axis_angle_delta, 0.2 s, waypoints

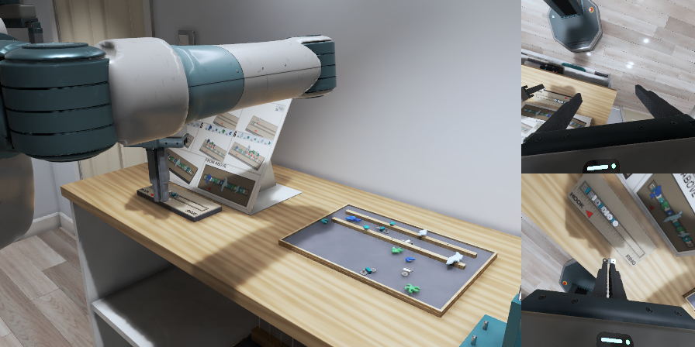R 506 -64 64, 0 -1 -100, 24 -97 1, 5. L 503 287 302, 0 0 -100, 0 100 0, 128. Base. Camera -302 -592 456, 88 32 -34, 34 -94 -1

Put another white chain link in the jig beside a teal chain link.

right position: 4.7 3.0 -1.0; rotation: 0.03 -0.01 -1.00 20.0; gripper: 0.0
left position: 0.0 0.0 0.0
base: 0.0 0.0 0.0
